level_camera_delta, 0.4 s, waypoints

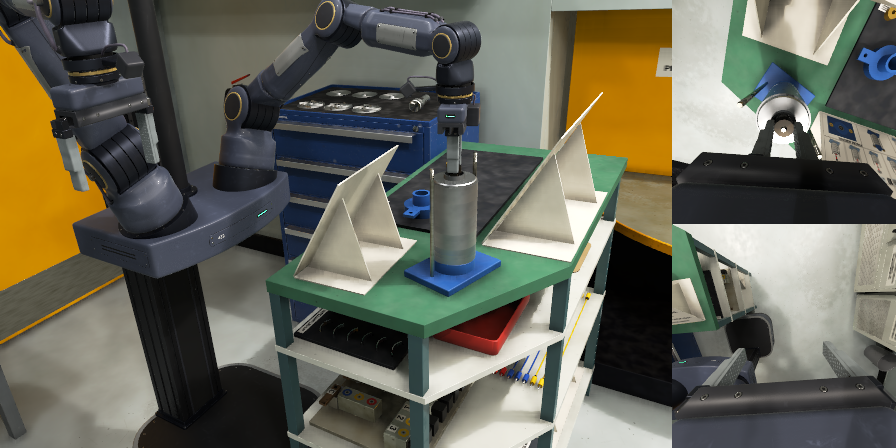R -323 236 756, 0 100 0, -54 0 -84, 110. L 201 365 1043, 0 100 0, 32 0 95, 27. Base. Camera 1453, -3 42 91, 100 7 0

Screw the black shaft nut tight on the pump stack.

R500500500500500500500 L500501500500609500473 B500500500
